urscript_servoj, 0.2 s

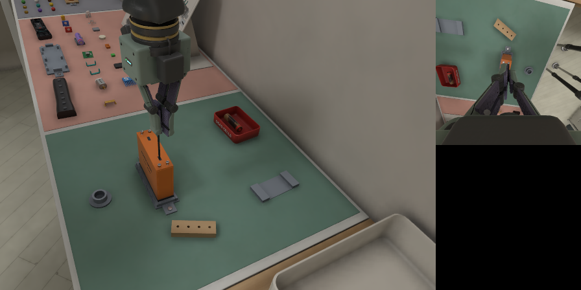R joints -55 113 74 111 63 95 -162, 643 -53 209, 1 -1 -100, -98 -18 0, 2. Torso joints 598. Base. Camera 499 -463 551, 40 63 -66, 88 -47 9
servoj([-0.9576, 1.9739, 1.2884, 1.9446, 1.0910, 1.6524, -2.8207])
rq_move(251)
set_torso([0.598])
set_base([0.000, 0.000, 0.0000])

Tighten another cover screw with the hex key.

servoj([-0.9665, 1.9602, 1.2931, 1.9557, 1.0966, 1.6396, -2.8192])
rq_move(255)
